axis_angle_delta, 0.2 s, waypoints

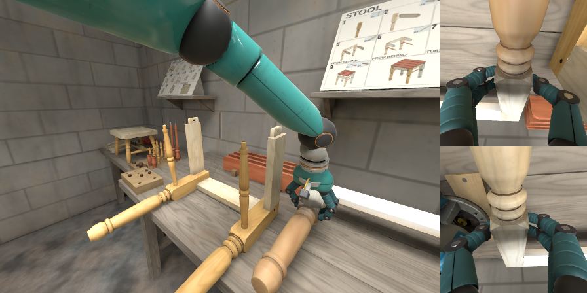R 652 -163 781, 29 2 -96, -6 100 0, 45, tips 0 -37 145, 12 26 146, -12 26 147. L 630 175 781, 28 2 -96, -6 100 0, 46, tips 0 31 145, 12 -32 146, -12 -32 146. Base. Head 46 16. Camera 174 67 1077, 67 69 -28, 72 -70 0

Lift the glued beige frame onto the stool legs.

right position: -2.7 -0.2 8.1; rotation: 0.51 -0.23 -0.83 0.2; gripper: 3.0; thumb: 0.0 3.3 -1.1; index: 0.0 -2.5 -0.9; middle: 0.0 -2.6 -0.9
left position: -2.7 0.2 8.0; rotation: 0.18 -0.17 -0.97 0.4; gripper: 3.1; thumb: 0.0 -3.0 -1.2; index: 0.0 2.6 -0.8; middle: 0.0 2.6 -0.8
base: 0.0 0.0 0.0
